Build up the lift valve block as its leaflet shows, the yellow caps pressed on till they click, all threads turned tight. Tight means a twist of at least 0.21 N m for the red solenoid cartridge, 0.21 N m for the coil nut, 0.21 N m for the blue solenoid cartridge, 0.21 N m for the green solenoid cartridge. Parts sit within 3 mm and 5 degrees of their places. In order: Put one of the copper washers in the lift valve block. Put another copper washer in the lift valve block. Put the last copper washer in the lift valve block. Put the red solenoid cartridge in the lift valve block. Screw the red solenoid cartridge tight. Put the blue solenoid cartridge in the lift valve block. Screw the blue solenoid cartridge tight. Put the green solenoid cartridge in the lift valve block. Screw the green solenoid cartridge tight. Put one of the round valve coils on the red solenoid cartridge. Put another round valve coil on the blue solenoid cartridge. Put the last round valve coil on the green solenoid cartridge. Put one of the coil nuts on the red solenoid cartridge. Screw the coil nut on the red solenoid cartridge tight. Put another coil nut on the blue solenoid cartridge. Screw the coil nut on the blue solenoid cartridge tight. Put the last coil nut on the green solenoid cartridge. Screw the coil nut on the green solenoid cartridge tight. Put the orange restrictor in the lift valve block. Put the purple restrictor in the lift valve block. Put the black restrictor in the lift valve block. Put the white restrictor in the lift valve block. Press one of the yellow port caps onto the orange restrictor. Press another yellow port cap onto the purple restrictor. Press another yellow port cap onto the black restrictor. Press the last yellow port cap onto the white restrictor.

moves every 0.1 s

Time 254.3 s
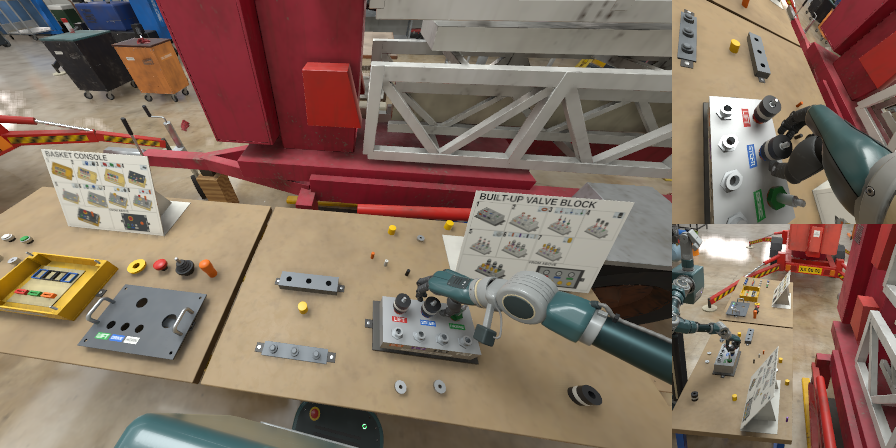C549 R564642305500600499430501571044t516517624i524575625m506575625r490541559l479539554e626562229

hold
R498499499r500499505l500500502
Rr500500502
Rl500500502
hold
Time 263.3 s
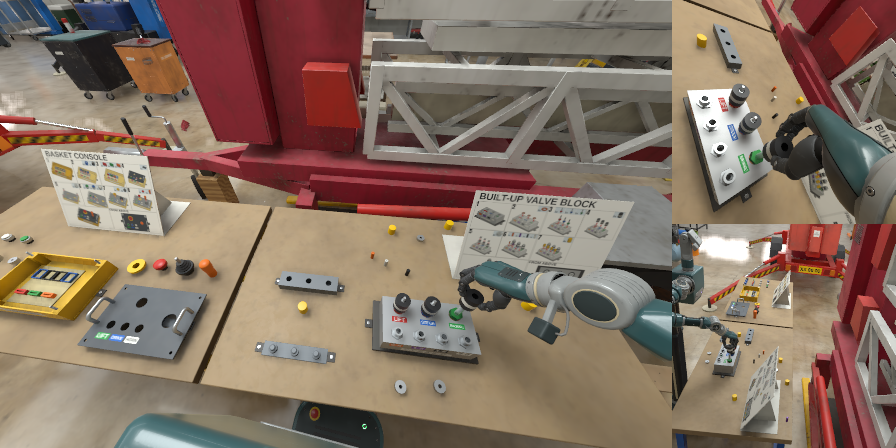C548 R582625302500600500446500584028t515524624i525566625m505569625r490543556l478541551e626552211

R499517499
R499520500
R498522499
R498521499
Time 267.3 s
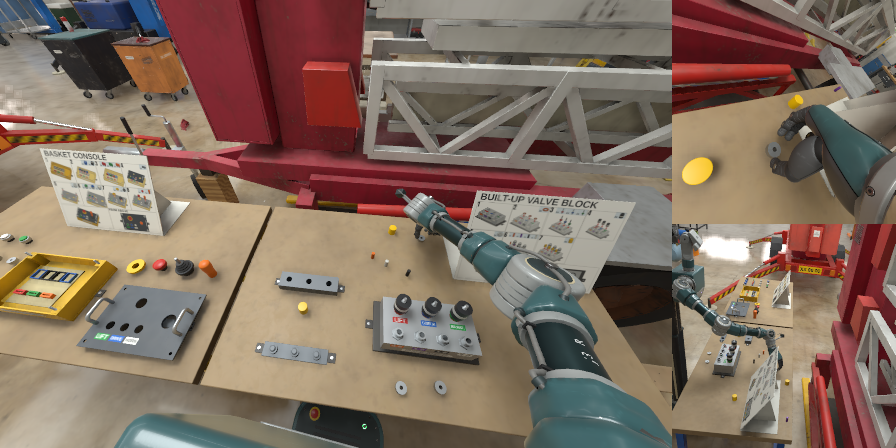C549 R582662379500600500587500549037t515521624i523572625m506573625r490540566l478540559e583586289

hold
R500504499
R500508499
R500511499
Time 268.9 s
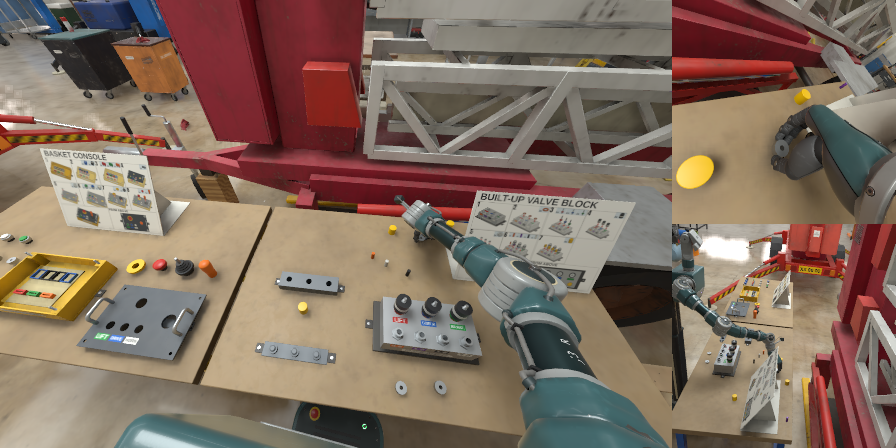C549 R583669379500600500587500549023t515526624i524562626m506563625r490540566l478540559e579589290

Rt501515497i499495498m500495498
R499499498r500500497l501500497e498498504
Rt501514497i499492498m500492498r500500497
Rl501500498
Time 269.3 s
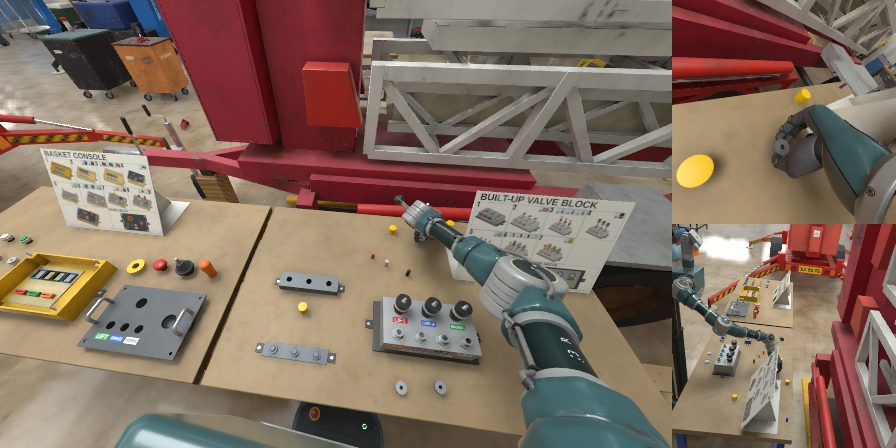C549 R583669379500600500587500549020t515528624i524563626m507563625r490540562l479540556e580589290

Rr500500497l500500498
Rt501514496l500500498
Rr500501497l500500498
R498494496500497500500
R495485491500493500500r500501498l500501498
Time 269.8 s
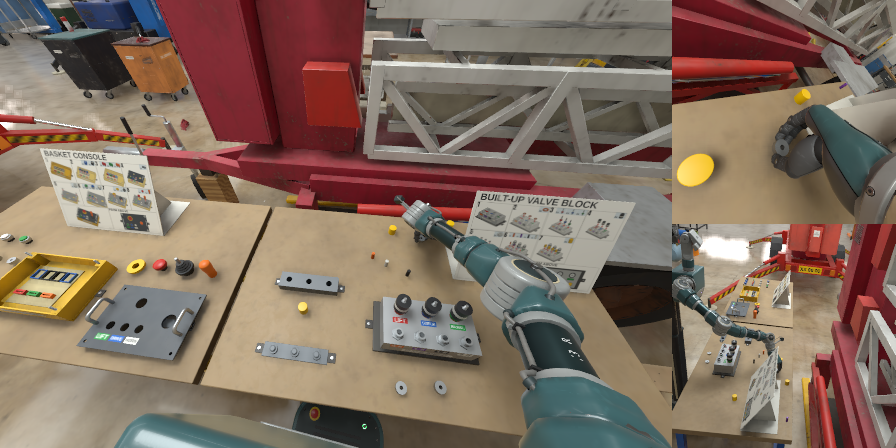C549 R583668378500600500586500551020t515528624i524562626m507563626r490541558l479540553e581588289

R492477482500485499500
R486473473500475500500
R483474467500468500500r500501499l500501499e546483468
R482477466500465500500e541481468
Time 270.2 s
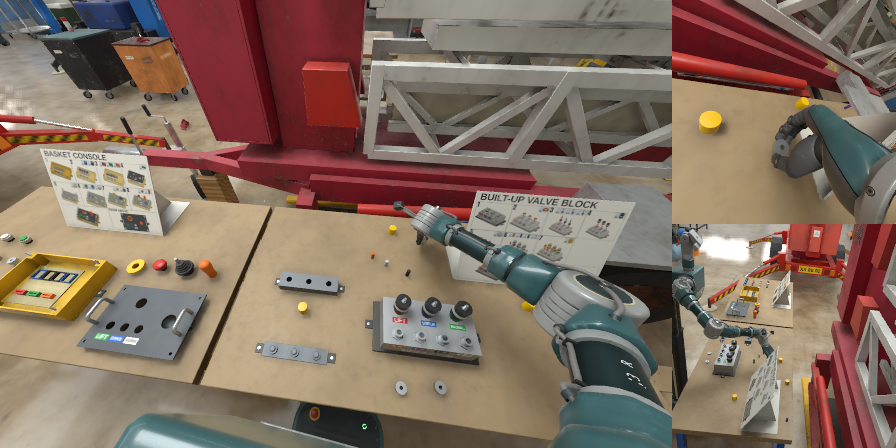C549 R578658368500600500565499576020t515528624i524562626m507563626r490541557l478541552e598583279

R482480468500464500500e535481469
R483481470500464500500r499501499
R484483472499464500500
R485484473499464500500
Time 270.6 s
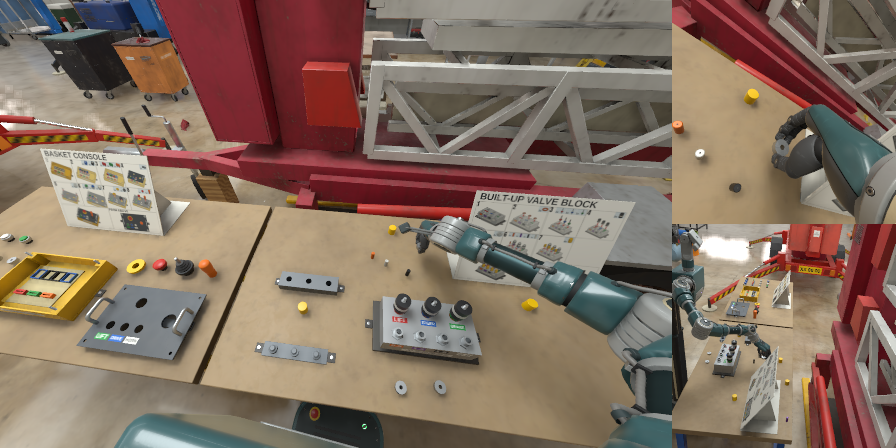C549 R571650356501600500518500598020t515528624i524562626m507563626r490542556l478542551e612575266

R485484474500464501500
R485484474500464501500e515477482
R486485474500464500500e512476486
R486485475500464500500
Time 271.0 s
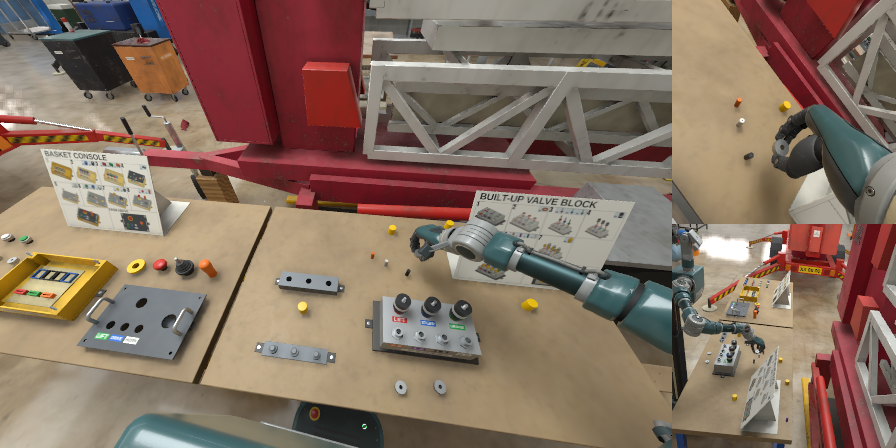C549 R565644345501600500465500594020t515528624i524562626m507563626r490542556l478542551e618566259

R486485475500464500500
R485484475500464500500
R485485474500464500500
R484485473500463501500
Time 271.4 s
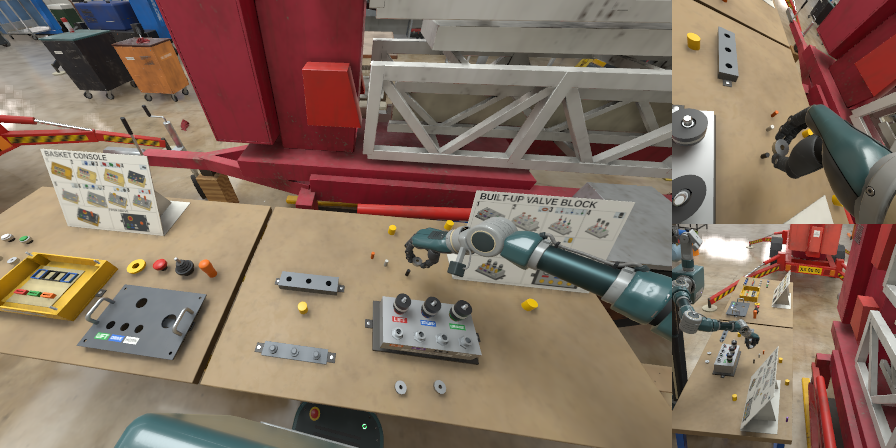C549 R560637334501600500422501563020t515528624i524562626m507563626r490542556l478542551e620562255

R484484472500463501500
R483484470499464500500
R482484468499464500500e498497506
R480484466499464500500
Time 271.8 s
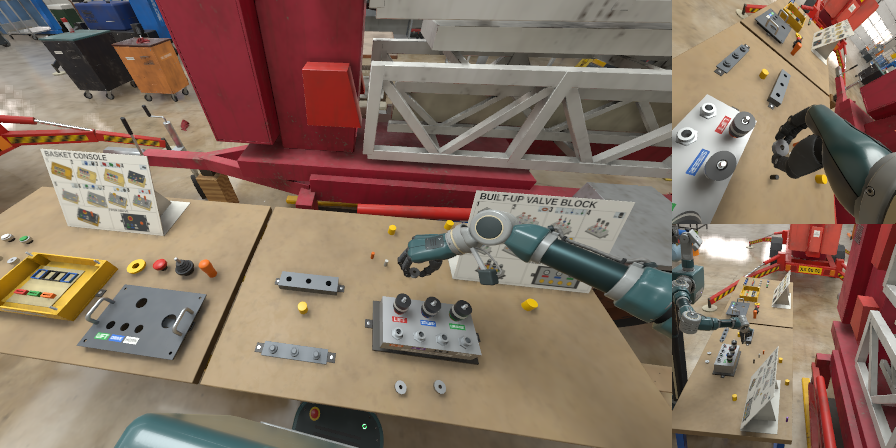C549 R553631321500600500401500514020t515528624i524562626m507563626r490542556l478542551e620562255

R480485465500466500500
R481489465500471500500
R484496472499480500500
R491507485499489500500
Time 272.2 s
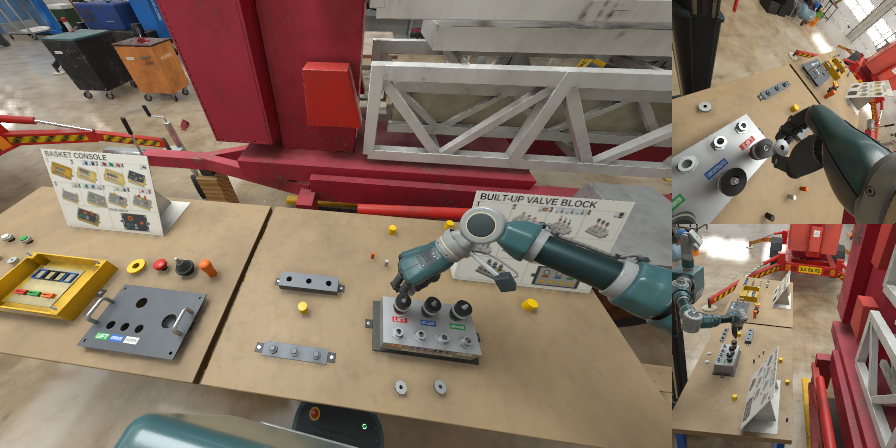C549 R546626307500600500404500473020t515528624i524562626m507563626r490542556l478542551e620561257

R496511496
R499507500
hold
hold
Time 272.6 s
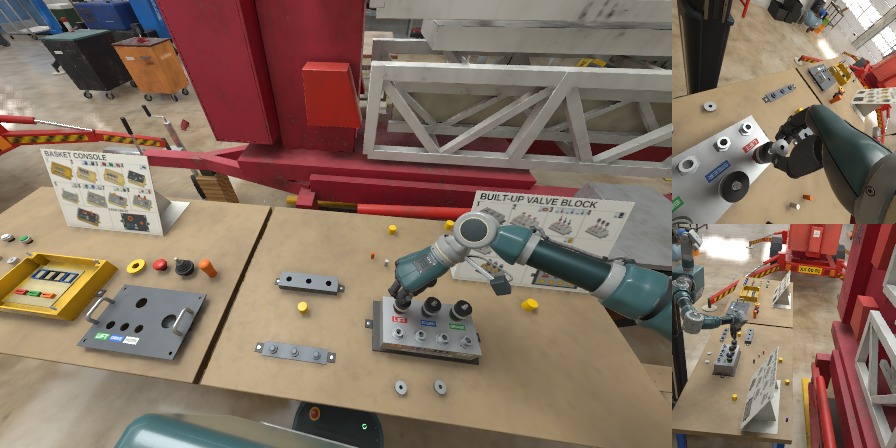C549 R545630306500600500405500470020t515528624i524562626m507563626r490542556l478542551e619563258

hold
R498500499
R498502500
R499504500
R499505499
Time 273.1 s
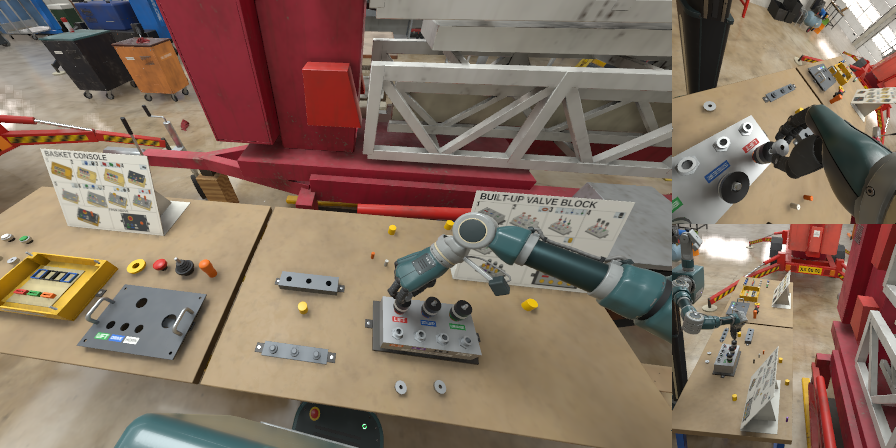C549 R545631306500600500405500470020t515528624i524562626m507563626r490542556l478542551e619563258

R499505499
R499505499t502514496m499492496r500501500
R499505499e500500500
R498505499e500498501
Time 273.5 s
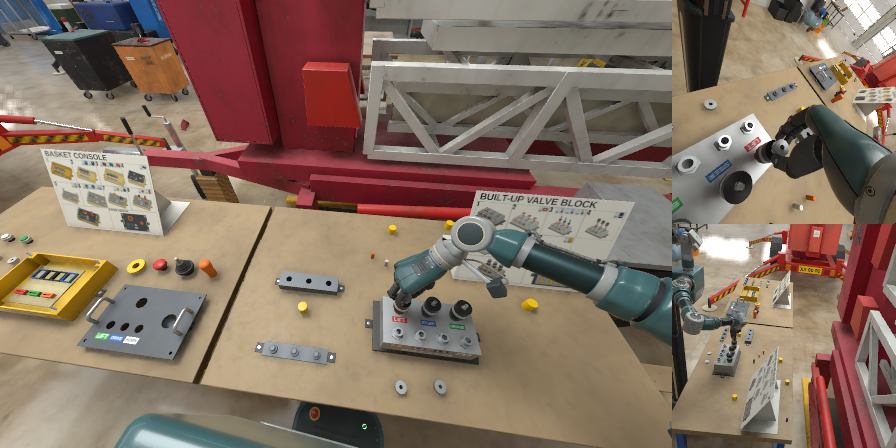C549 R545633306500600500405500470020t516527624i524562626m506563625r490543556l478542551e619564258

R498505500
R499505499
R499503499
R499499499
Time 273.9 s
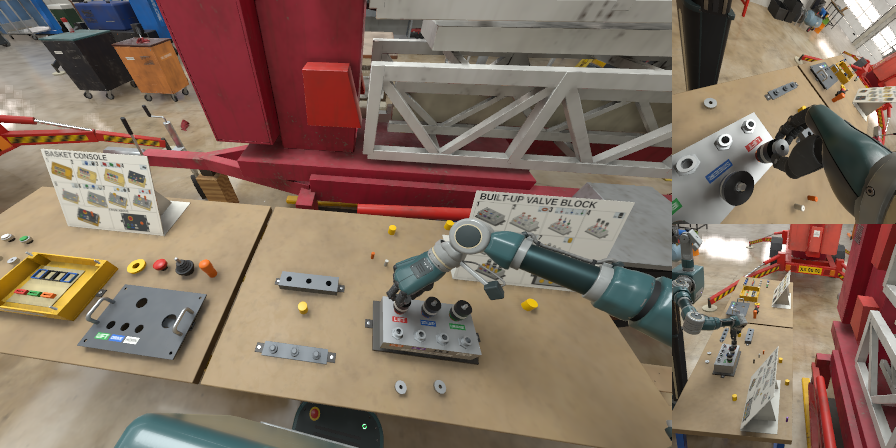C549 R545635306500600500405500470020t516527624i524562626m506562625r490543556l478542551e618564259

hold
Rm500494498
hold
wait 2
R498500499500516500500
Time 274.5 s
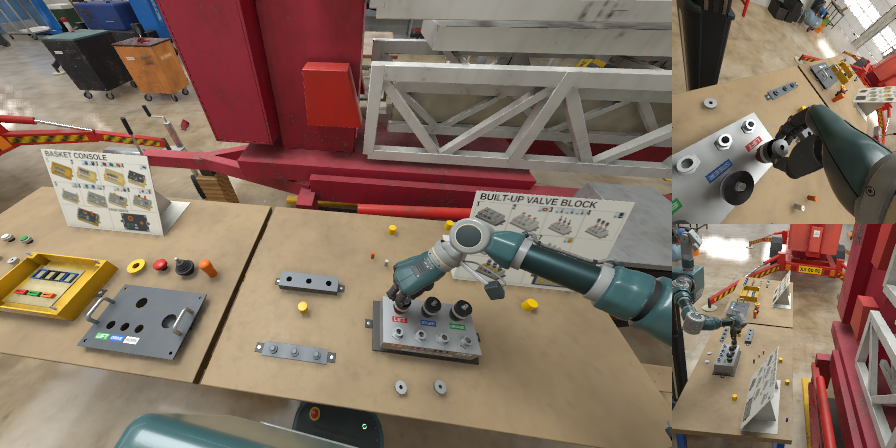C549 R545635306500600500404500472020t516527624i524562626m506562625r490543556l478542551e618564259

R498500499500532500500
R499500499500539501500
R499500500500539501500t500509498i499495499m500495499
R499500501500537500500t500510497i499495498m500494498
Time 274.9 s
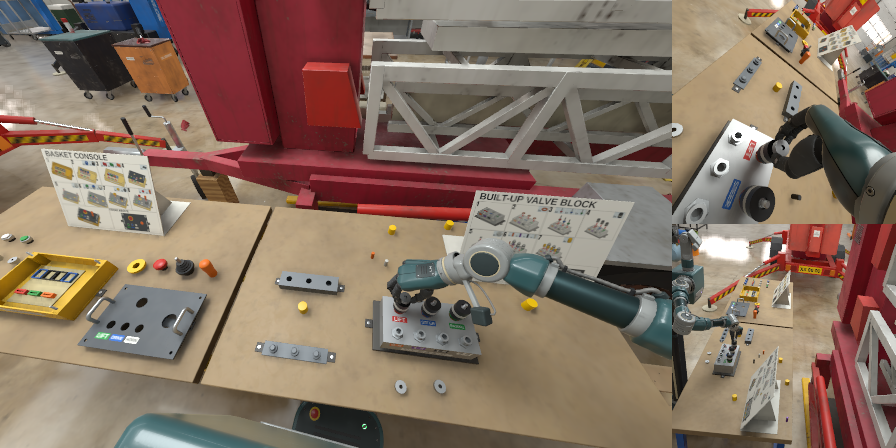C548 R545635306500600499404500528020t516528624i524561626m506563626r490543556l478542551e623563248

R499500500500535500500t500512497i499494498m500493497e505495482
R498499500501524501500t500509498i499496498m500494498
R499499500501510501500
hold
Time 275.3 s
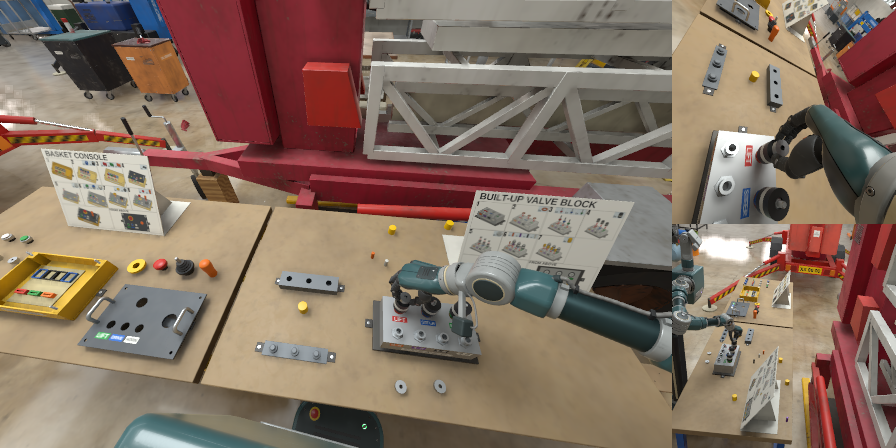C548 R545635306499600500416499554020t516527624i524561625m507563626r490543556l478542551e624562243

Rt500510498
R499500500500499499500t500509498
R499500500500488499500t500504499i500498500m500498499
R500500500500474499500t500499500i500501500m500501500
R499500499500465499500i500501500
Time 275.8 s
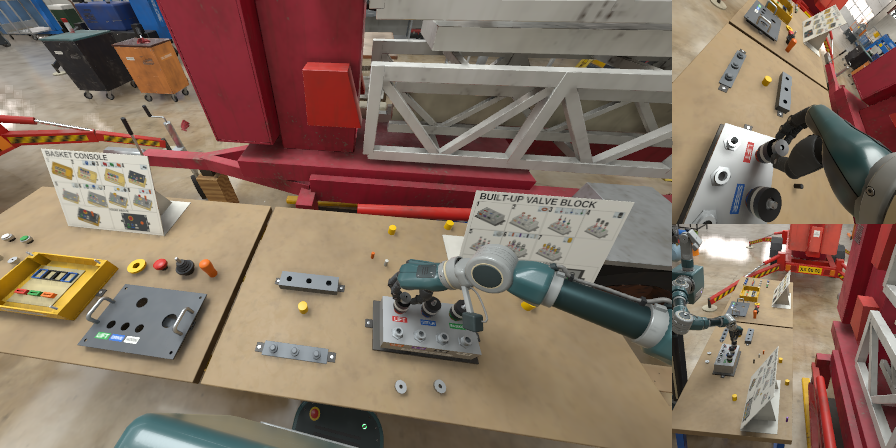C548 R546635307500600500405500532023t517526624i524563625m507564626r490543556l478542551e624562246

R499500499500458499500t499498500i500501500m500502500
R499500498500450499500t499498500i500501500m500502500e487505535
R498500499500447500500t500497500i500502500m500504500
R498499499499446500500t500499500i499502499
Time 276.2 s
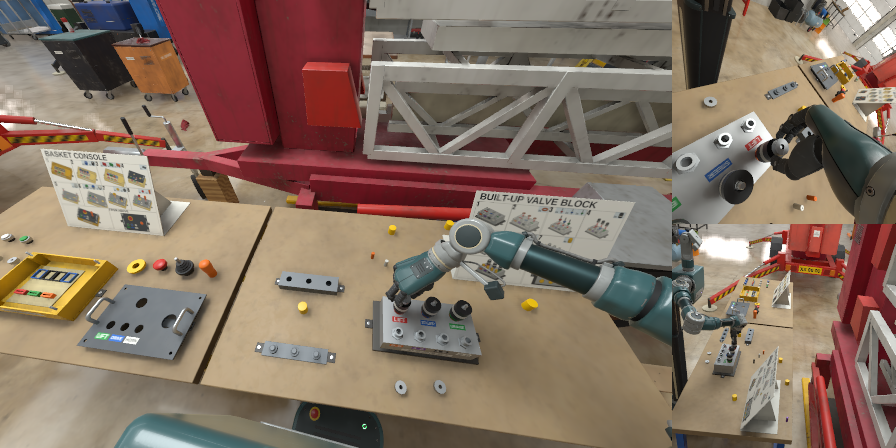C549 R545635306500600500408500460028t516524624i524566626m507567626r490543556l478542551e618564259

R498499498499446499500i500503500m500503500r500499501l500500501e476502544
R498499499500446499500r500498503
R499499499500446499500t499500500i500502500r500497504l501498505
R499500499500446498500r500499506l501499503e472496536
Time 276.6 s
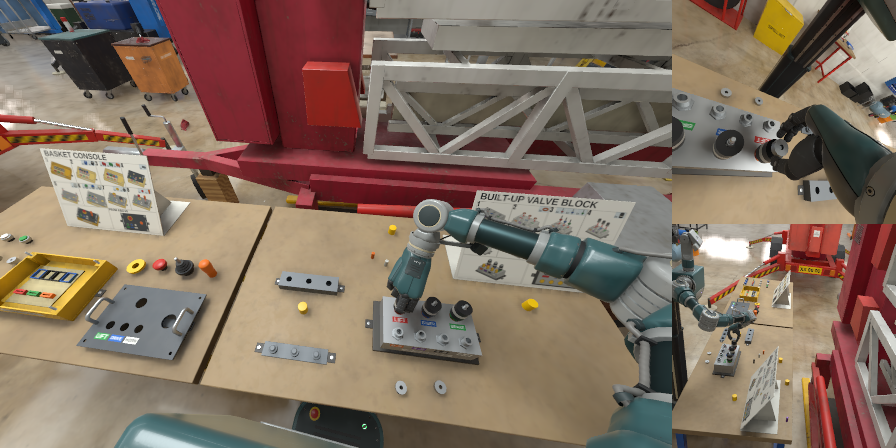C549 R545634306499600500465500406030t515524624i524568625m507570626r490540560l478540554e608565276

R499500499501446498500i500501500l501497504
R499499499501445498500t500502500i500499500m500497499r500500505l500499505
R500499499500445498500t500505500i500496500m500494499e478489523
R500500499500447498500e478480522
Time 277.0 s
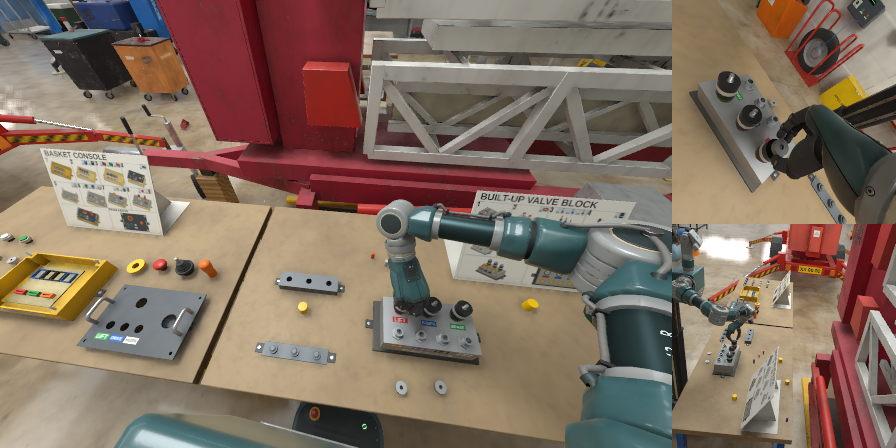C549 R546634306499600500543501410025t515526624i524566625m507565625r490540565l478539560e597562287

R499500499500464499500t500499500i500496500m500495500r500500501
R499500499500486499500t500499500i500496500m500496500
Rt500502500i500499500m499500500l501500500
Rt500508498i500498499m500499499r500500499l501500499
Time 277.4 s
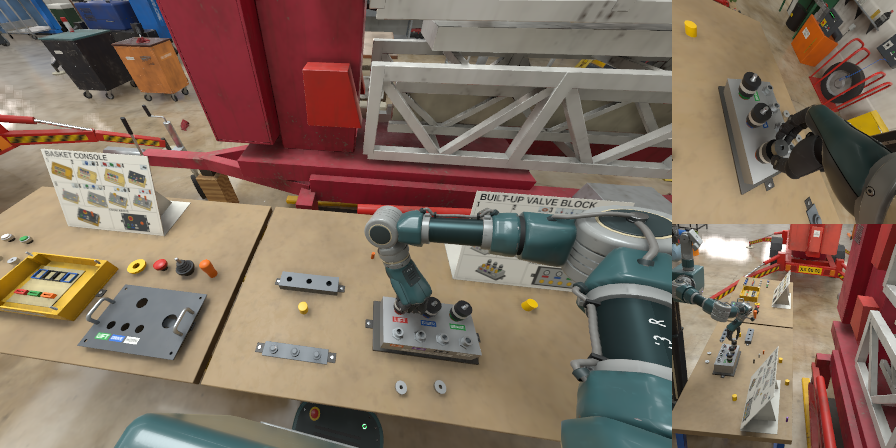C549 R546635306500600500562500422023t515526625i524564625m506563625r490540566l479539560e594559291

Rt501512497i499497498m500497498r500500497l501500497
R498499499
R499499498500508500500t501509498i499495499m500495498r500500497l501500497
R499499499500528500500r500500497e510502492
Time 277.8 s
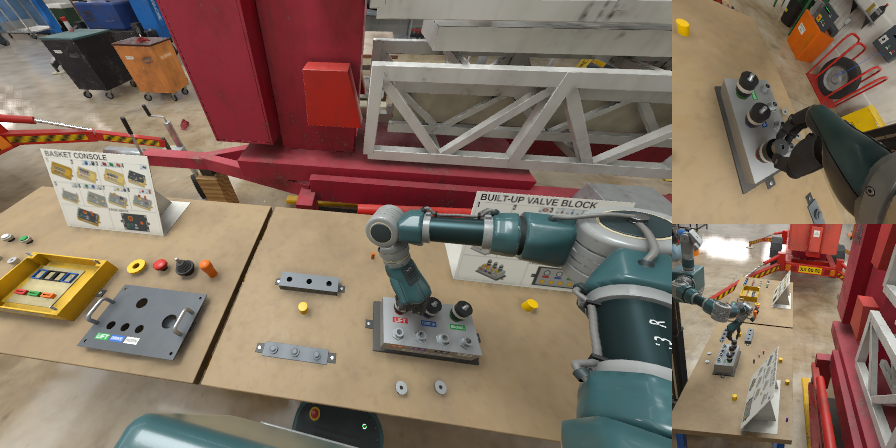C549 R546635306500600500554500416021t514528624i523564625m506563625r490540562l479539556e594559291

R499499499500546500500l501500498
R499499499500553501500t502511498r500500497l500500498e521504481
R499499499500554501500t503512497i499495498m499494498l500500498
R498499499500555501500t503514496i499494498r500501497l500500498
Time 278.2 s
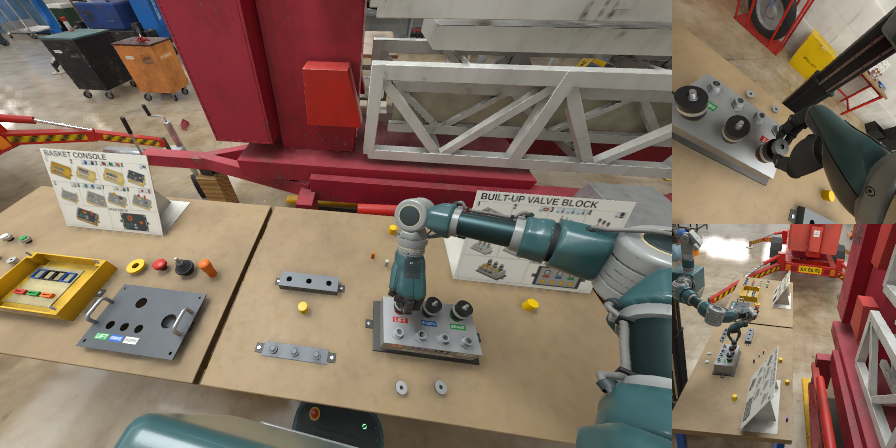C549 R546634306500600500480500402020t514528624i523563625m506562625r490540559l479539554e602560283

R498499499500555501500l500501498e528505466
R499499499500555501500r500501498
R499499499500555501500r500501498l500501499e527499460
R499499498500554501500
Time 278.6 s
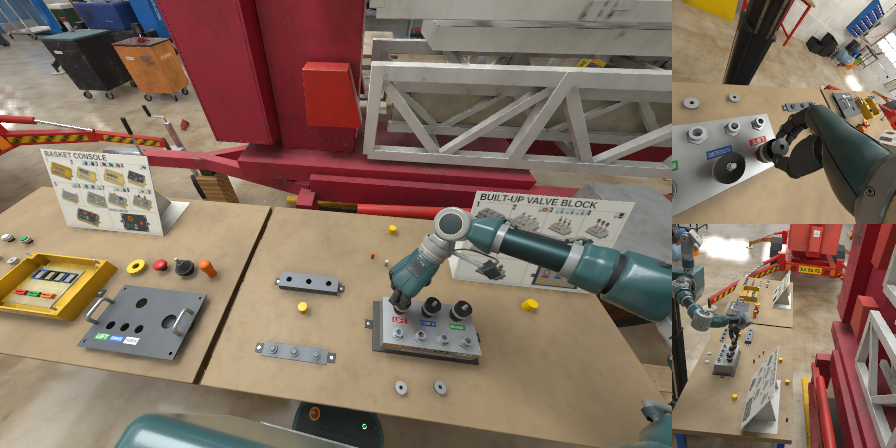C549 R545635306500600500415500447020t514529624i523564625m506562625r490541557l478540552e614561268

R499499499500554501500
R498499499500555501500t503513497r499501499l500501499e520492457
R498499499500552501500
R499499499501544500500
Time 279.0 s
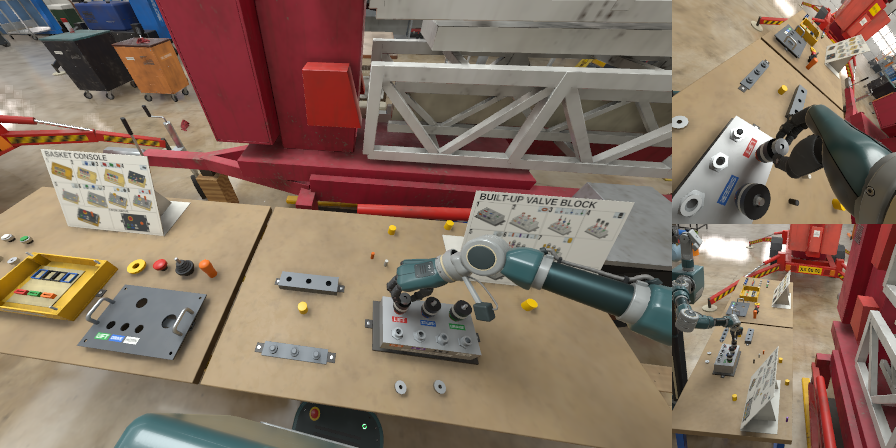C549 R545635307500600499402500520019t514529624i523564625m506562625r490542556l478541551e622559252

R499499499501538500500
R498499499500527501500t502508498i499496499m500496499
R498499499500501501500t500502500i500499500m500499500
R498499499501477500500t500499500i500501500m500501500
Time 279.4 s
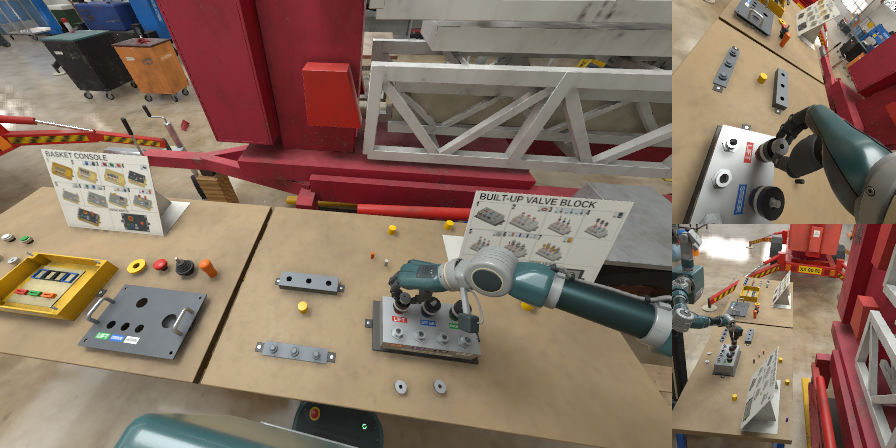C548 R545635307500600499408500539021t514528624i523565625m505563625r490542556l478541551e624558247

R498499499501465499500t500498500i500501500m500501500e495510514
R498500498500456499500t500498500i500501500m500502500
R498500498500449500500t500498500i500502500m500503500
R498499499500446500500t500498500
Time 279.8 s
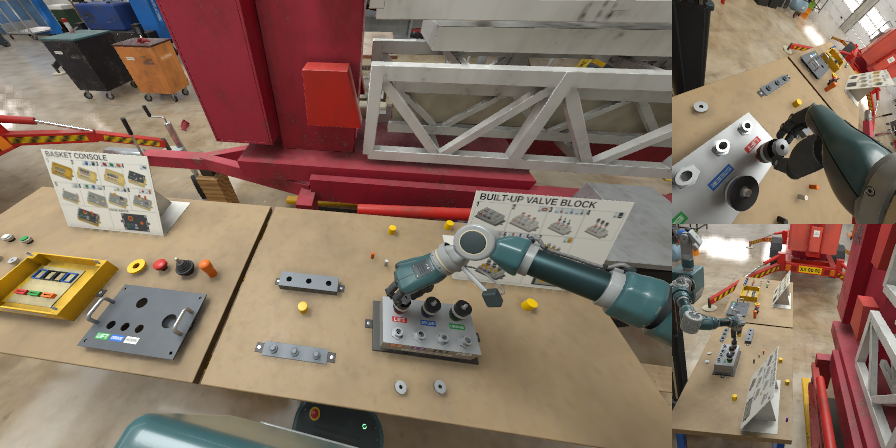C549 R545635306500600500404500473026t514525624i524567625m505566625r490542556l478541551e620562257

R498499499500446499500i500501500
R498500499500446499500m500502500r500499502l500499502e475503543
R499500499500446499500i500501500m501502500r500499503l500499503
R500500499501446499500r500499503e472495539
